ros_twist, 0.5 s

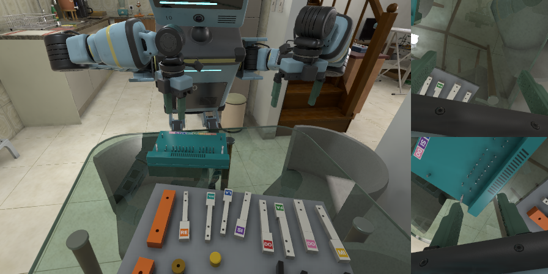R 456 -117 178, -1 0 -100, 78 63 -1, 48. L 519 233 227, 0 0 -100, 0 100 0, 110. Base. Camera 1054 -121 479, -82 14 -55, 15 99 2

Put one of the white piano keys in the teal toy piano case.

right_twist: {linear: {x: 0.041, y: 0.027, z: -0.073}, angular: {x: -0.02, y: 0.00, z: -0.70}}
right_gripper: {position: 0.048}
left_twist: {linear: {x: 0.000, y: 0.000, z: 0.000}, angular: {x: 0.00, y: 0.00, z: 0.00}}
left_gripper: {position: 0.110}
cmd_vel: {linear: {x: 0.000, y: 0.000}, angular: {z: 0.000}}
